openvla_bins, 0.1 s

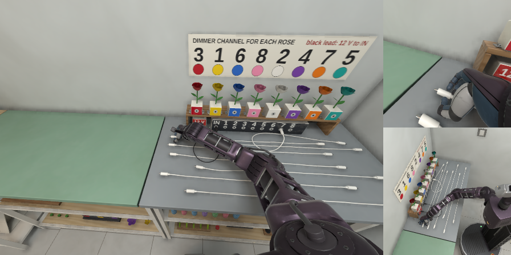R -85 52 743, -54 60 59, 4 -68 73, 9, tips 15 24 90, 15 55 92, 5 36 62, -8 34 55, -18 33 50. Base. Camera 543, 0 -73 -68

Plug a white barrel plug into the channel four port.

128 128 128 128 128 128 16 128 132 128 129 125 128 128 128 128 128 128 128 128 128 128 128 128 128
